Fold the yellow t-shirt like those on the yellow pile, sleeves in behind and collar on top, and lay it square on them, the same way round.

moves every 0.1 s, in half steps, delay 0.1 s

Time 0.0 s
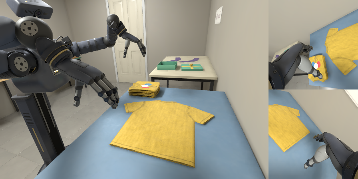C523 R468546339500600500600500495096t515488623i521606624m504606625r487607622l472604602e368492314 L498532459500600500400500506096t515512623i521394624m504394625r487393622l472396602e451512533

hold
B503500495
B509500482
R501500498 B517499464
L504502495 B524499449
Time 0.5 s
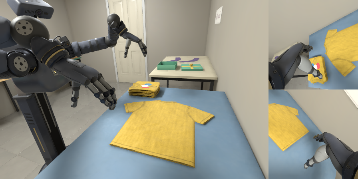C523 R466545336500600500600500491096t515488623i521606624m504606625r487607622l472604602e367492314 L500532454500600500400500509096t515512623i521394624m504394625r487393622l472396602e454512531

R502504494 L503502493 B529498440
L502502494 B532498436
R498500499 B531498438
B527499446
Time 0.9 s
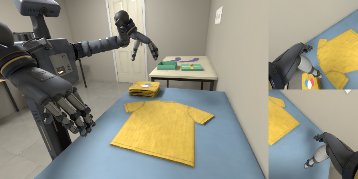C523 R456546314500600500596500473096t515488623i521606624m504606625r487607622l472604602e354493312 L512532424500600500404500528096t515512623i521394624m504394625r487393622l472396602e480512510

B521499457
B513499472
R499498504 L498496506
R500496504 L497496507
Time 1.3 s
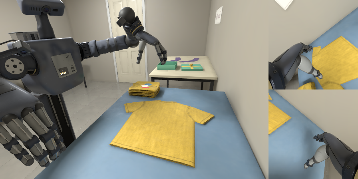C523 R448546302500600500592500462096t515488623i521606624m504606625r487607622l472604602e345493312 L516533404500600500408500538096t515512623i521394624m504394625r487393622l472396602e496512491

hold
hold
hold
hold
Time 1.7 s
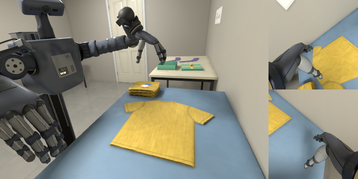C523 R449545303500600500593500462096t515488623i521606624m504606625r487607622l472604602e346492312 L516532406500600500407500538096t515512623i521394624m504394625r487393622l472396602e496512492

hold
hold
hold
hold
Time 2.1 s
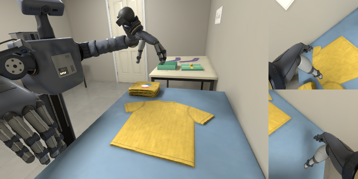C523 R449546303500600500593500462096t515488623i521606624m504606625r487607622l472604602e346492312 L516532406500600500407500538096t515512623i521394624m504394625r487393622l472396602e496512492

hold
R496504499
R493510497502504501500
R486520497506508502500e491524494
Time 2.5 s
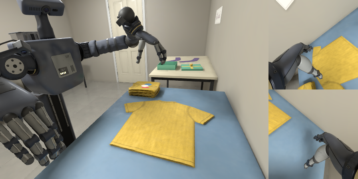C523 R448546302500600500592500462096t515488623i521606624m504606625r487607622l472604602e345493312 L516532406500600500408500538096t515512623i521394624m504394625r487393622l472396602e496512492

R481532495508510501500e488540491
R478546496510512502500e485550490
R480554503511514504500e485558488
R483562515513514505500e494568487
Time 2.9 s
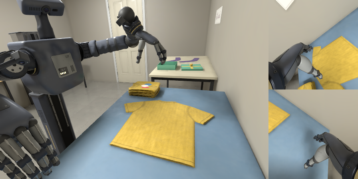C523 R444554302499600507589504454096t515488623i521606624m504606625r487607622l472604602e342500310 L516532406500600500408500538096t515512623i521394624m504394625r487393622l472396602e496512492

R493568528515512506500e501578486
R504572540515510506500e513586484
R516572553513506505500e526592484
R529564567511502504500e546588486
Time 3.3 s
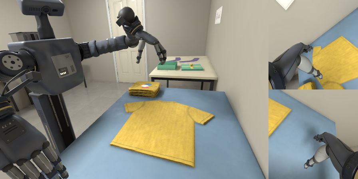C523 R443570309496598518584513447096t515488623i521606624m504606625r487607622l472604602e343517307 L516532406500600500408500538096t515512623i521394624m504394625r487393622l472396602e496512492

R539556580509500506500e558582489
R550542593503496503500e575570491
R552532598499492502500e586558495
R554518597494490500500e593544498
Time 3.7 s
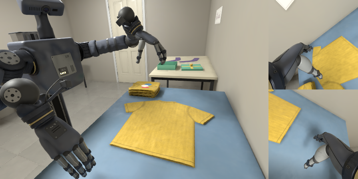C523 R453581328493597523584518449096t515488623i521606624m504606625r487607622l472604602e356535305 L516532406500600500407500538096t515512623i521394624m504394625r487393622l472396602e496512492

R551508595490490498500e596530501
R547498589489488496500e594518507
R539492580485488494500e589504509
R532488571485490494500e584494511
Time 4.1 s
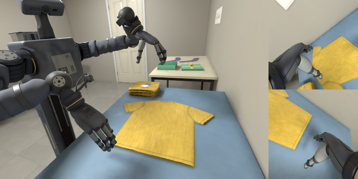C523 R464582348493599515589513456096t515488623i521606624m504606625r487607622l472604602e377542305 L516532406500600500407500538096t515512623i521394624m504394625r487393622l472396602e496512492

R527486562486492492500e573490511
R521488549486492492500e558486510
R516488536488494493500e546486509
R509490525493496495500e531490508
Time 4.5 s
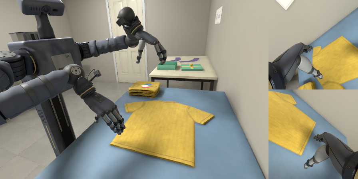C523 R469580359497600504592504460096t515488623i521606624m504606625r487607622l472604602e393540307 L516532406500600500408500538096t515512623i521394624m504394625r487393622l472396602e496512492

R505494515497496497500e516494504
hold
R499500502500500500500
R500500500
hold
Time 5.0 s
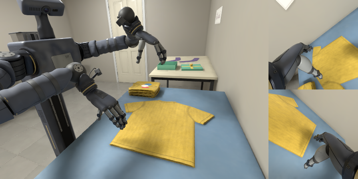C523 R471578362500600500592500462096t515488623i521606624m504606625r487607622l472604602e398539308 L516532406500600500408500538096t515512623i521394624m504394625r487393622l472396602e496512492

R500500500t500503501i500497501m500497500r500497500l500498501 Lt500497501i500503501m500503500r500503500l500502501
R500502500t500511501i500489501m500488500r500488500l500491504 L496506505t500489501i500511501m500512500r500512500l500509504
R500504500t500512501i500489501m500488500r500488500 L489512511t500488501i500511501m500512500r500512500
R502506501t500512500i500488500m500488500r500489500 L485518518t500488500i500512500m500512500r500512500l500505503
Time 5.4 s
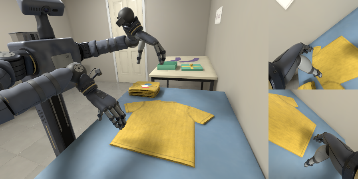C523 R471579362500600500592500462088t515495625i521598626m504599625r488599622l472599605e398539308 L515533407500600500407500538088t515505625i521402626m504401625r488401622l472401605e496513492

R502508501t500511500i500489500m500488500r500488500l501493503 L482520519t500489500i500511500m500512500r500512500l501507503
R502510501t500512500i500489500m500488500r500488500l501486503 L479524520t500488500i500511500m500512500r500512500l501514503
R502512501t500513500i500489500m500488500r500488500l500481502 L478528524t500487500i500511500m500512500r500512500l500518502
R502512501t500511500i500489500m500488500r500488500 L475532527t500489500i500511500m500512500r500512500l500514501
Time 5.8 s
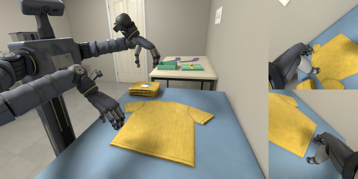C523 R472581362500600500592500462059t515509624i521584626m504584625r488584622l473586609e398540308 L511538411500600500407500538059t515490625i521416626m504416625r488416622l473414609e496516496

R501514503t500510500i500490500m500495500r500495500l500495500 L474534528t500490500i500510500m500505500r500505500l500505500
R501514503t500502500i500494500m500495500r500495500l500498500 L471538530t500498500i500506500m500505500r500505500l500503500
R502514501t500502500m500497500r500497500 L470540531t500498500m500503500r500503500
R503516499t500501500i500497500m500498500 L470542533t500499500i500502500m500502500
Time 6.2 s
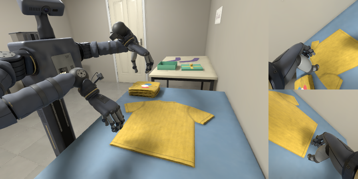C523 R472584363500600500592500462040t515519625i521573626m504575625r488575622l472576609e398541309 L505546417500600500407500538040t515481625i521427626m504425625r488425622l472424609e496520503

R504516501t501510498i500494499m500497499 L468544533t500490498i500506499m500503499
R504516501t500502500i500499500m500499500 L468548533t500498500i500501500m500501500e490516537
R502518501i500502500 L468552533i500499500e489516534
R502518501 L468552533i500497500e489528534
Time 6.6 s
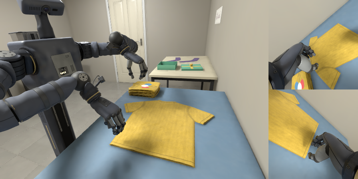C523 R473587363500600500592500462032t515524624i521570625m504572625r488573622l472575609e398543309 L498556425500600500407500538032t515476624i521430625m504428625r488427622l472425609e494525511

R502518501 L469554531e488530532
R502516501 L471554530
R502518501 L473556530
R502518501498500499500 L474558528
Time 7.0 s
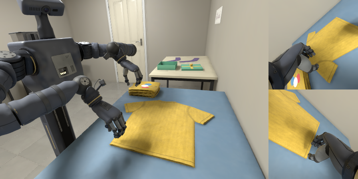C523 R473592363500600500592500462036t515522624i521572625m504572625r488573622l472575609e398545310 L492569432500600500408500538036t515478625i521428625m504428625r488427622l472425609e491531518

R502518501 L475556525
R500516500 L479556520
R500514500 L482554519
R500514500 L485552516
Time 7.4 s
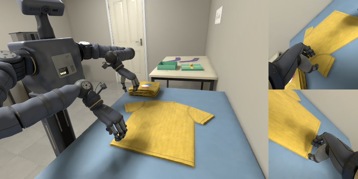C523 R474595363500600500593500462036t515521624i521572625m504572625r488573622l472575609e398547310 L487581437500600500408500538036t515478625i521428625m504428625r488427622l472425609e487538524

R502514501 L486550514
R502514501 L489548511e489516511
R500512500 L493544508
R500510500 L496540505
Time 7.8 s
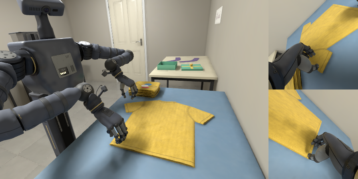C523 R474598363500600500592500462036t515521624i521572625m504572625r488573622l472575609e398548311 L484592440500600500408500538036t515478625i521428625m504428625r488427622l472425609e484543527

R500510500 L497534503
R500508500 L497530501
R500506500 L500524500
L499514502
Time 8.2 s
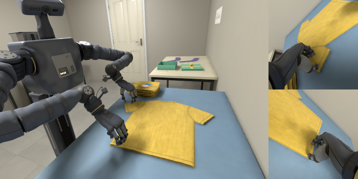C523 R474600363500600500593500462036t515521624i521572625m504572625r488573622l472575609e397549311 L483600440500600500408500538036t515478625i521428625m504428625r488427622l472425609e483546528

hold
hold
hold
R498504499501500498500 L501504498499500497500
R496512499500500496500 L501514498498500495500
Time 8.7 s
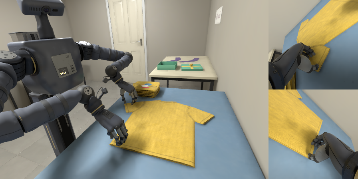C523 R474601363500600500593500462036t515521624i521572625m504572625r488573622l472575609e397550311 L483601441500600500407500538036t515478625i521428625m504428625r488427622l472425609e482547528

R496516500498500495500 L498520499498500495500
R497512501 L498520499
L500516500
R500502500 L502512501
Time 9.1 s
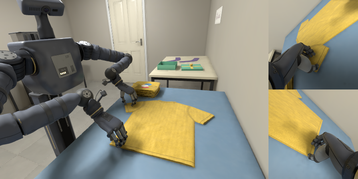C523 R473603363503600499592497462036t515521624i521572625m504572625r488573622l472575609e396551311 L483604440503600499408503538036t515478625i521428625m504428625r488427622l472425609e481550528

R500502500 L502510501
R502504501
R503504499 L501506503
R503504499
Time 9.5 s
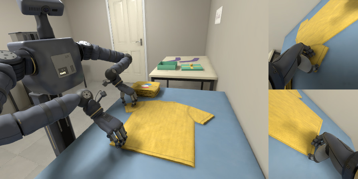C523 R473604363503600499592497462036t515521624i521572625m504572625r488573622l472575609e396551311 L483605440503600499408503538036t514479624i521428625m504428625r488427622l472425609e481550528

hold
R500502500
hold
hold
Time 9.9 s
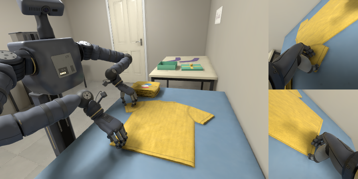C523 R473605363503600499592497462036t515521624i521572625m504572625r488573622l472575609e396552311 L483605440503600499408503538036t515479624i521428625m504428625r488427622l472425609e481550529

hold
R502502501
R502504501
R500506500
R500504500
R500504500500500500500
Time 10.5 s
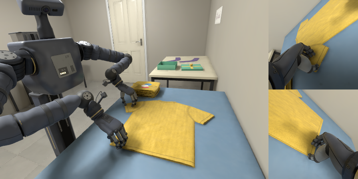C523 R473605363503600499592497462036t515521624i521572625m504572625r488573622l472575609e396552312 L483605440503600499408503538036t515479624i521428625m504428625r488427622l472425609e481550529

hold
R500506500
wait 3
Rt500501500i500499500r500496500l500496500 Lt500499500r500504500l500504500
R503506499t501507499i500496500m500498500r500493500l500493500 L503506499t501492499i500503500m500502500r500506500l500506500
R505506498t501515497i500492499m500496499 L504506500t501483497i500508499m500505499
Rt502526493i500486497m500493498 L507506498t503471491i500514496m500508497
